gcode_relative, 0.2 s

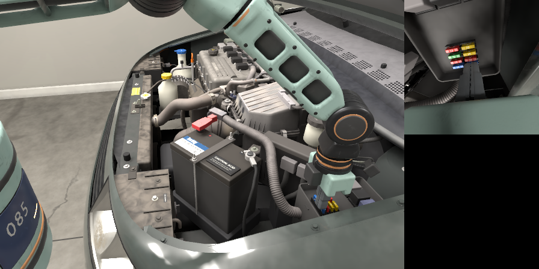R 717 34 766, 1 0 -100, 0 -100 0, 0. Camera 414 -361 1240, 11 84 -53, 99 -15 -2

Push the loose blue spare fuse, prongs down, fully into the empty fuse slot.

G91 G1 X-0.5 Y0.7 Z-0.1
